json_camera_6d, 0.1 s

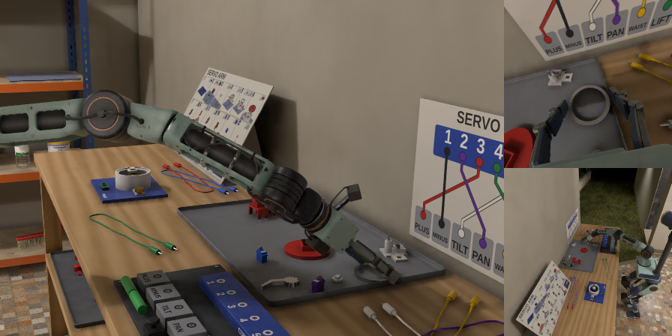R 247 195 1296, 68 56 48, 43 23 -87, 93. Base. Camera 540, 1 -97 -25
{"arm": {"position": [0.247, 0.195, 1.296], "rotation": [0.598, -0.797, 0.079, 0.426, 0.233, -0.874], "gripper": 0.093}, "base": [0.000, 0.000, 0.000]}

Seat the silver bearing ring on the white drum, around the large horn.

{"arm": {"position": [0.247, 0.194, 1.298], "rotation": [0.596, -0.799, 0.084, 0.433, 0.232, -0.871], "gripper": 0.106}, "base": [0.000, 0.000, 0.000]}
